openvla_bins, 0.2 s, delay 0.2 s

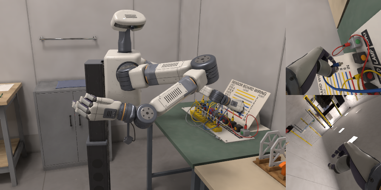R -210 24 815, -80 -40 45, -55 16 -82, 12, tips 15 28 125, 15 66 125, 6 44 74, -10 40 66, -22 39 59. L 631 111 1598, 53 36 77, -77 -18 61, 3, tips 17 -33 124, 16 -59 125, 7 -45 63, -10 -43 56, -22 -42 51. Base. Camera 710, 0 -96 -29

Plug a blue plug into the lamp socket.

128 128 128 128 128 128 33 128 128 128 128 128 128 128 128 128 128 128 128 128 128 128 128 141 132 128 127 130 0 128 128 128 128 128 128 128 128 128 128 128 128 128 128 128 128 128 128
